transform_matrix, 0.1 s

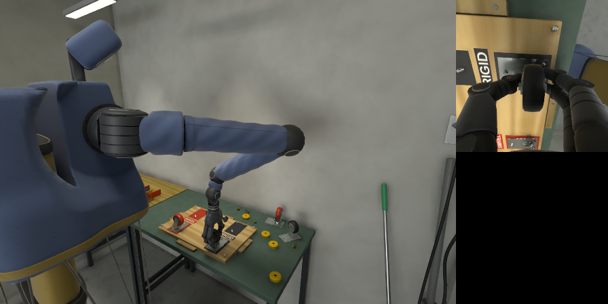R 523 -158 68, 0 -1 -100, -100 -5 0, 30, tips 0 -26 175, 15 26 177, -15 26 177. Base. Camera -248 -880 826, 75 61 -26, 63 -78 -1
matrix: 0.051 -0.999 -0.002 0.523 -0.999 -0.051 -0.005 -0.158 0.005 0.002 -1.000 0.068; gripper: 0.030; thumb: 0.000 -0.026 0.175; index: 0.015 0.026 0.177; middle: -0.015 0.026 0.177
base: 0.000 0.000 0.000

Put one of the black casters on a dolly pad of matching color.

matrix: 0.050 -0.999 -0.003 0.522 -0.999 -0.050 -0.005 -0.158 0.005 0.003 -1.000 0.070; gripper: 0.016; thumb: 0.000 -0.019 0.173; index: 0.015 0.020 0.176; middle: -0.015 0.020 0.176
